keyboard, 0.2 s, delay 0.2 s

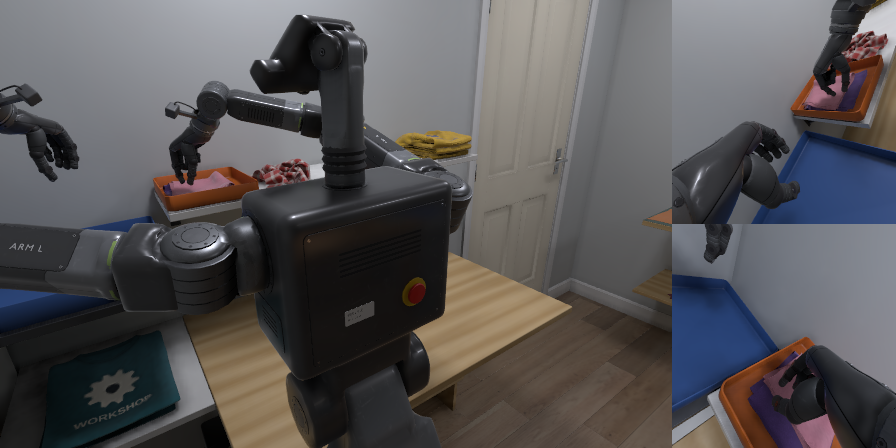R -395 211 939, -8 99 -7, -85 -3 52, 6, tips 15 32 124, 16 61 126, 6 44 74, -10 40 66, -22 39 59. L -586 141 780, 1 98 21, -6 21 -98, 42, tips 15 -18 124, 21 -75 126, 4 -76 125, -13 -77 121, -28 -78 110. Base. Camera 1493, -2 35 94, 100 5 0

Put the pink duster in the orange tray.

R> d13 r3 w18 e3 z22 thumb 0 -2 0 index 1 2 0
